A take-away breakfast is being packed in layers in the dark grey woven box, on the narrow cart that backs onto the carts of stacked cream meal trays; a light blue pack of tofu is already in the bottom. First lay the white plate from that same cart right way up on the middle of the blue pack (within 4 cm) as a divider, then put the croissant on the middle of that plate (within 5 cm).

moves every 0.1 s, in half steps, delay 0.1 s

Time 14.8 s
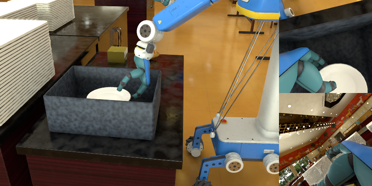C527 R522554645486495401405474515096t515488623i521606624m504606625e629549708 L485607466429562467444421474033t516476624i521431625m504425625e570512467

L511492507519500461500
L512492505515500470500m500502500
L506494503507500484500
L503496501
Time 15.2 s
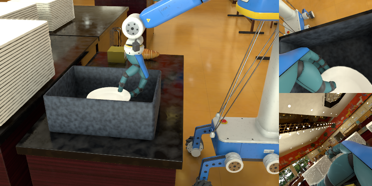C527 R522554645486495401405474515096t515488623i521606624m504606625e629549708 L488606467446581476427441466030t515476624i521431625m504430625e566516472

hold
hold
L503470501t500512500i500487500m500488500
L503440501t500524500i500476500m500476500
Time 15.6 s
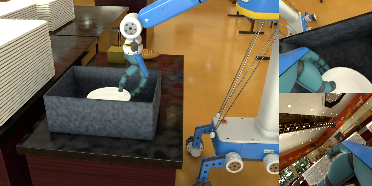C527 R522555645486495401405474515096t515488623i521606624m504606625e629549708 L488605467447581475426442466034t515478624i521428625m504428625e566515472

L502410499t500530500i500470500m500466500e513448483
L504400507t500524499i500478500m500475500e512444484
L508406542505494497500t500515498e508448493
L510426582513488495500i500495499e498466501
